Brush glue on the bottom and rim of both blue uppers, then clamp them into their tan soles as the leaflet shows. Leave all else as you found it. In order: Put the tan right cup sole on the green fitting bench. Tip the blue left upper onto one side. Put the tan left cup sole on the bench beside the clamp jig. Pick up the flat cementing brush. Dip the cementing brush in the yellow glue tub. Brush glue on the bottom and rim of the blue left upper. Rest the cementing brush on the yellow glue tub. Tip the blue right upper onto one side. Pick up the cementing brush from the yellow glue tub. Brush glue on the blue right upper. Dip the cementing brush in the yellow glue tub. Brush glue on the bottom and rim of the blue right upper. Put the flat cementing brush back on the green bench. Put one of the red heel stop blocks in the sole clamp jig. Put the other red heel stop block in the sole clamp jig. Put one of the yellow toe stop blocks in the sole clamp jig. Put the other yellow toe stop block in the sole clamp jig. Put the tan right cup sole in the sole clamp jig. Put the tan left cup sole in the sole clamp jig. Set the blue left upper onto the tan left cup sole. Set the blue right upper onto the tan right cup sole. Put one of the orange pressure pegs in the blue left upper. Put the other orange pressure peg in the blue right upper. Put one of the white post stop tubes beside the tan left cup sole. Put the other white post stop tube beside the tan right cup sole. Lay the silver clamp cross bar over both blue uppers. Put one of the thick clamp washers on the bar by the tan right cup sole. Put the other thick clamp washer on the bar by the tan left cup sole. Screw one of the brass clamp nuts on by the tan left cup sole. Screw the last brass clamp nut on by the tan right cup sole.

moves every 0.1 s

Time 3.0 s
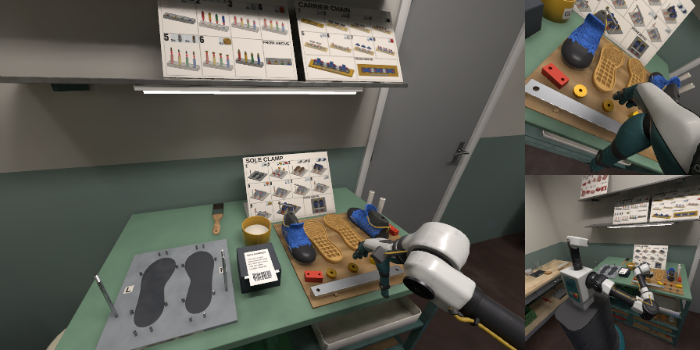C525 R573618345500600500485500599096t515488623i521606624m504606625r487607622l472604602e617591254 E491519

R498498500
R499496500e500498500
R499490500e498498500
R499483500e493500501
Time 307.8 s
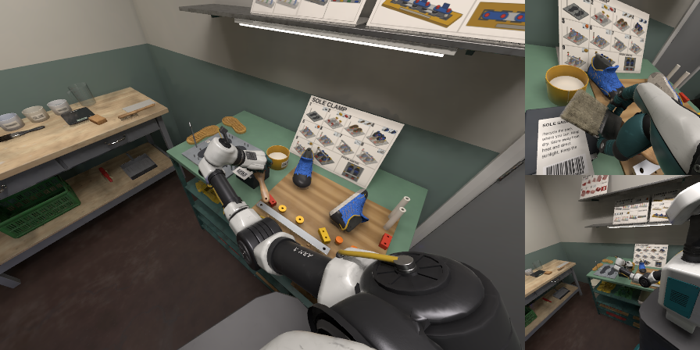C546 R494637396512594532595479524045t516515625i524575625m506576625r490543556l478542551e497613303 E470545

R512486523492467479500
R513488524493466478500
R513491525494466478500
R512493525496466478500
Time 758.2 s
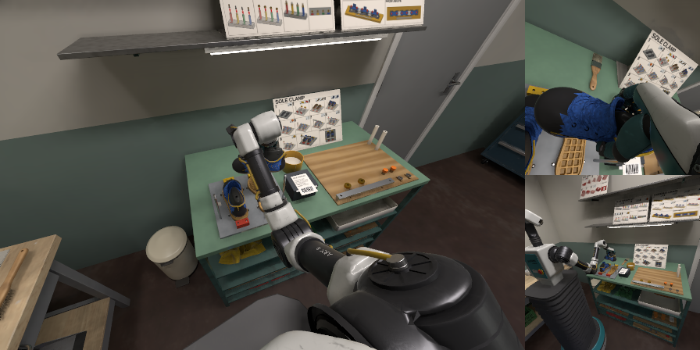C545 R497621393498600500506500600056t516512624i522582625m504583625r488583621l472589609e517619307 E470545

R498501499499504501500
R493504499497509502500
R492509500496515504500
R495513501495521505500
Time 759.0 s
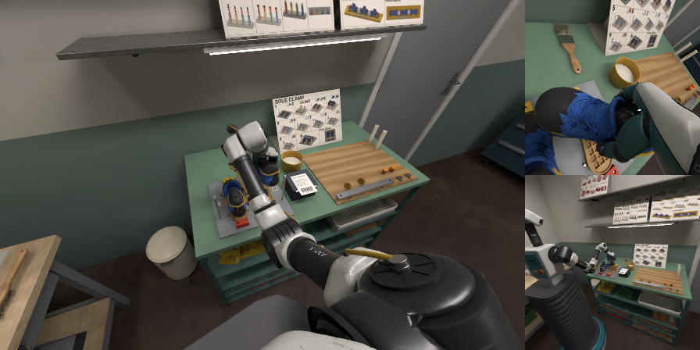C545 R495637394485599496561513578056t516512624i522582625m504583625r488583621l472589609e511618306 E470545

R500528492499534496500
R498523490500532492500
R500520489501528492500
R503517490502522494500
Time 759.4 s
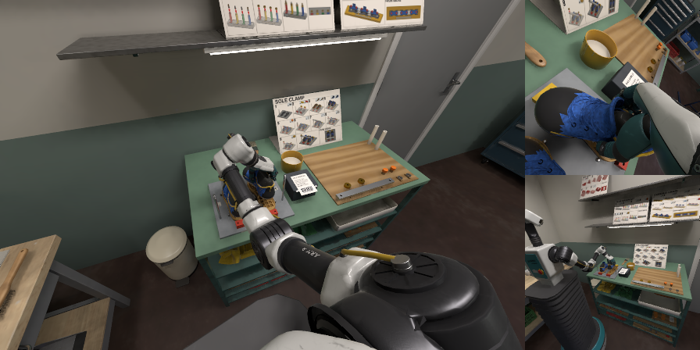C545 R496648390494600501589505545055t516512624i522582625m504583625r488583621l472589609e504616305 E470545

R506516493502515496500
R505515495502509498500
R502509497501504499500
hold
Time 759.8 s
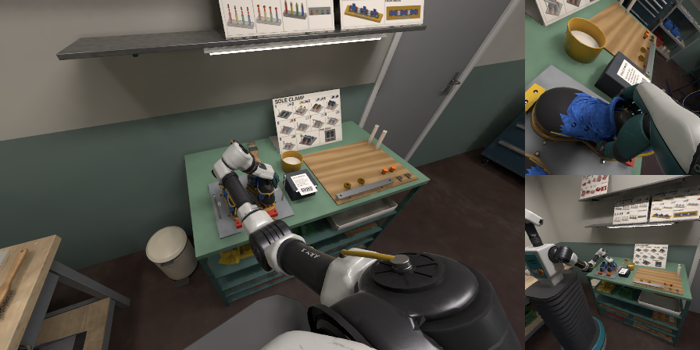C545 R498654389497600503594502534055t516512624i522582625m504583625r488583621l472589609e503616304 E470545

hold
hold
hold
R500498499
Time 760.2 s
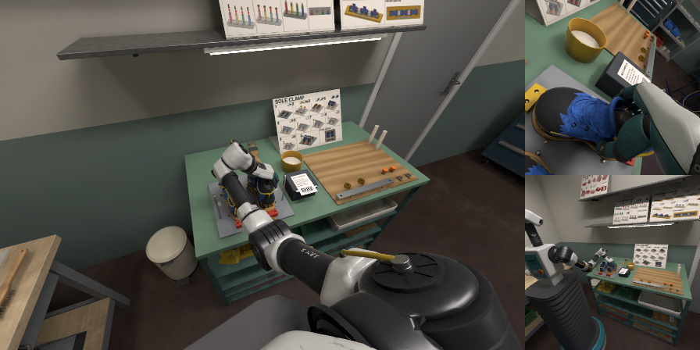C545 R498654389497600503594502534055t516512624i522582625m504583625r488583621l472589609e503616304 E470545

R501500499
R501502499
R501503499
R500502499
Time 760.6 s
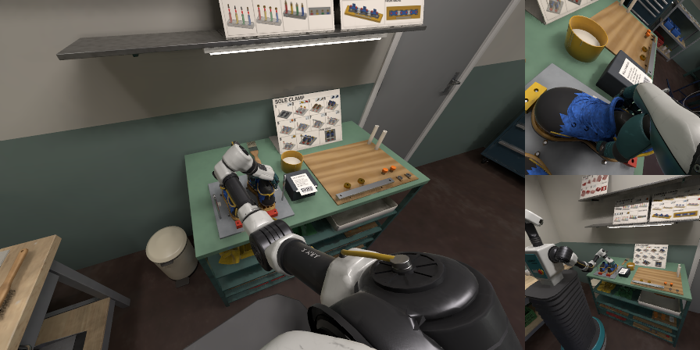C545 R498656390497600503594502534055t516512624i522582625m504583625r488583621l472589609e504616304 E470545

R500502499
R500502499
R500502499
R500502499
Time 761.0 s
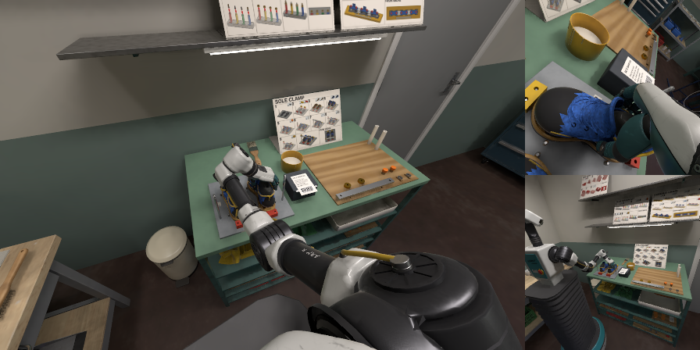C545 R498658390497600503594502534055t516512624i522582625m504583625r488583621l472589609e504616304 E470545

R500502499
R500502498
R500502498
R500501498
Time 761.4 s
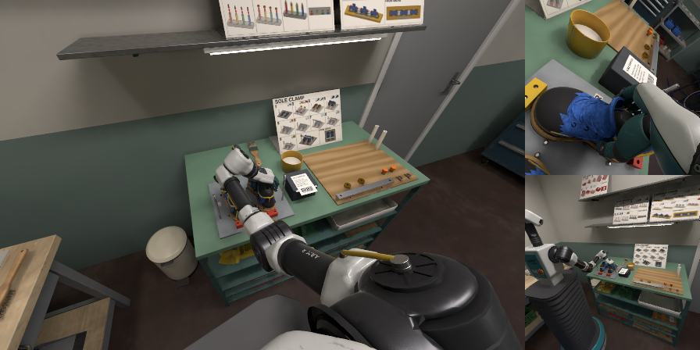C545 R498660390497600503594502534055t516512624i521582625m504583625r488583621l472589609e504617304 E470545

hold
hold
R500499499
hold
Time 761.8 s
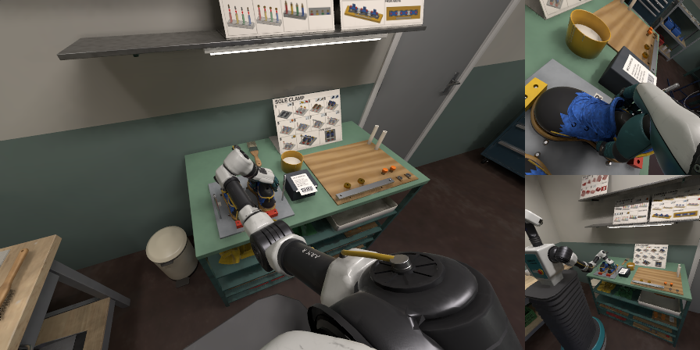C545 R498660390497600503594502534055t516512624i521582625m504583625r488583621l472589609e504617304 E470545

R500497499
hold
hold
hold
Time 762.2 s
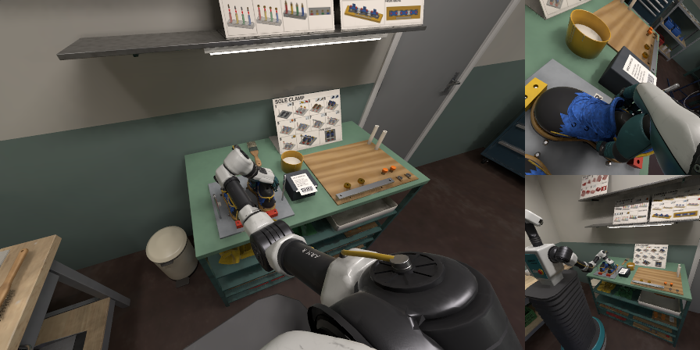C545 R498660390497600503594502534055t516512624i521582625m504583625r488583621l472589609e504617304 E470545

hold
hold
hold
hold
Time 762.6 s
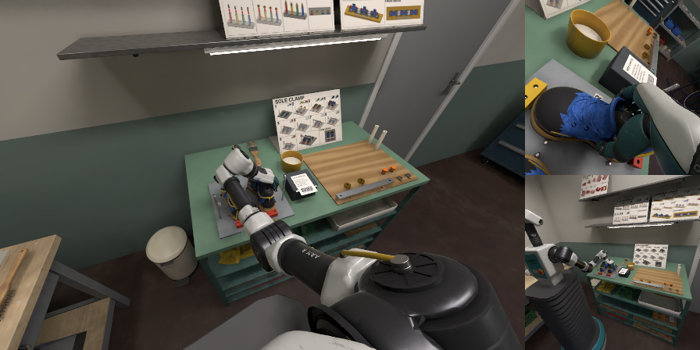C545 R498660390497600503594502534055t516512624i521582625m504583625r488583621l472589609e504617304 E470545

Rt500529495i499485499r499496500
R500499499t500514499i499493500m500496500r500498500l500501500
Rt500499500i500501500m500501500r501500500
Rt500498500i500503500m500503500r501503500l500502499
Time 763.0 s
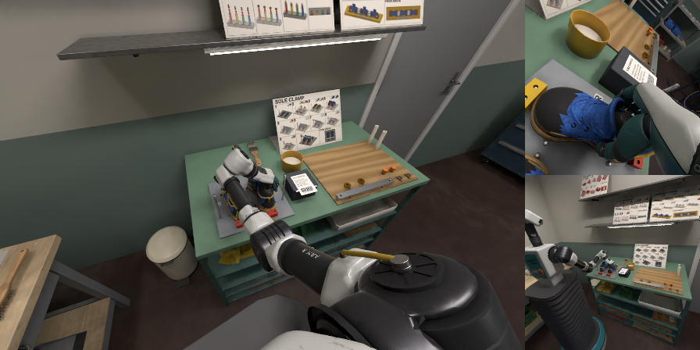C545 R498660390497600503594502534059t516509625i521582625m504583625r488583621l472590609e504617304 E470545

R499500499t500497500i501505500m500505500r500505500l500504499
Rt500489499i500512500m500512500r500512500l500510496
Rt500483499i500515500m500514500r500512500l500511495
R500498498t500488500i500510500m500509500r500510500l500507497
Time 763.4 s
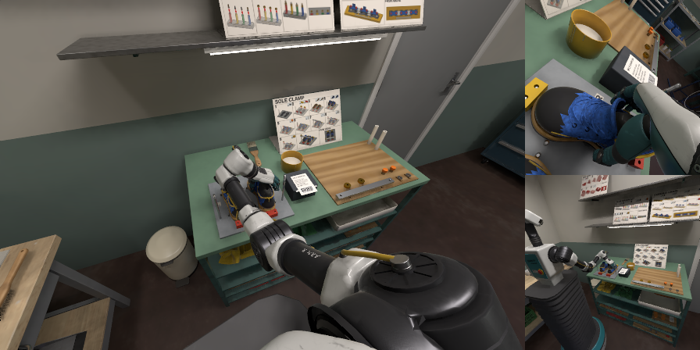C545 R498661390497600503594502534086t515496624i521597626m504597625r488595621l473599605e504616304 E470545

Rt500496500l499500500
Rl499499501
Rt500502500
hold
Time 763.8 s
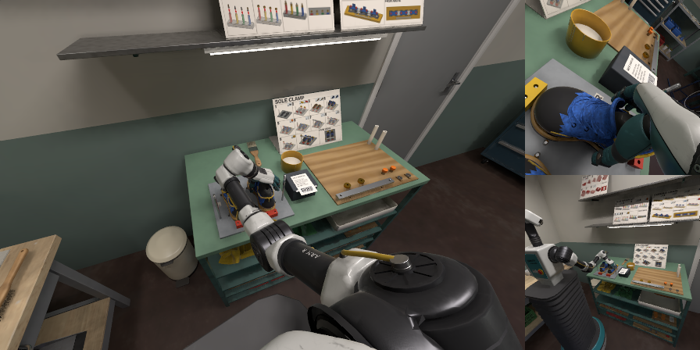C545 R498661390497600503594502534087t516495624i522598626m504598625r488598621l472598606e504617304 E470545

hold
hold
R500497499
R499487499
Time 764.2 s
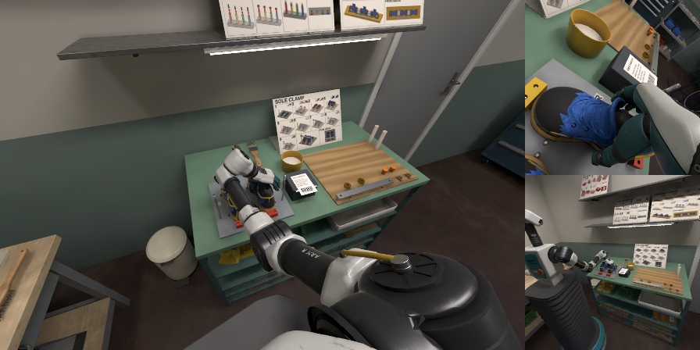C545 R498660390497600503594502534087t516496624i522598626m504598625r488598621l472597606e504617304 E470545

R499473499
R499464499
R500463498
R500472498
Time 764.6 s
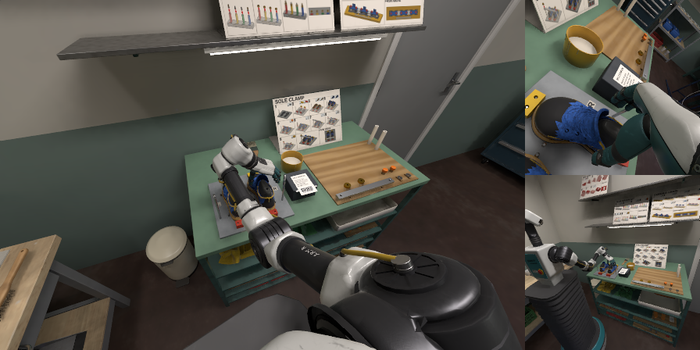C545 R498647390497600503594502534087t516496624i522598626m504598625r488598621l472597606e503615306 E470545

hold
R500496499
hold
hold
